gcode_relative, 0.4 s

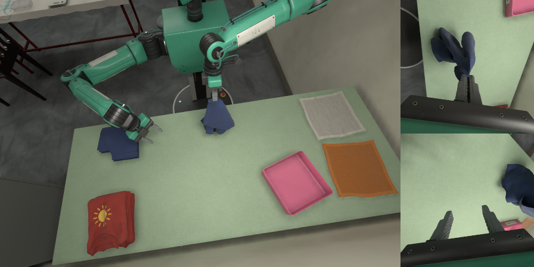R 559 -270 203, 7 42 -91, -59 75 30, 59. L 487 20 329, 24 0 -97, 97 -9 24, 2. Base. Camera 916 -61 947, -41 0 -91, 14 99 -6

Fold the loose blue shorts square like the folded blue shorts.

T2 G91 G1 X44.5 Y-0.7 Z-56.7 A0.2 B1.7 C0.1 S2.0
